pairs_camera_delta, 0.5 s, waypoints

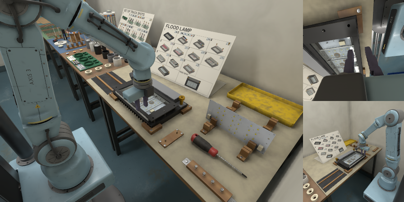R -28 12 654, 4 79 61, -75 42 -51, 26. Base. Camera 499, -3 -79 -61

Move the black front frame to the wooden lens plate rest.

position x=-56 y=-41 z=+63 rotation rx=+0.3 ry=+2.0 rz=+1.5 | base forward=+0 left=+0 turn_left=+0.0
